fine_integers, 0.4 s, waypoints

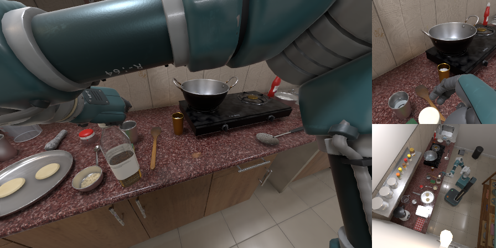R 401 226 1130, 41 51 -76, 77 -64 -1, 64, tips 15 7 124, 24 86 126, 7 87 125, -10 40 66, -21 39 59. Base. Head 2 35. Camera 141 3 1296, 82 3 -58, 4 -100 0
40055,22636,113042,-24397,-11303,-8991,6420,1476,706,12432,2413,8583,12571,651,8669,12504,-962,4031,6594,-2124,3870,5921,0,0,0,400,6110

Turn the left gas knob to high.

40137,19167,117908,-24387,-11312,-9029,6474,1484,716,12434,2342,8562,12564,655,8681,12581,-965,4038,6609,-2097,3870,5923,-8,-2,0,390,6110
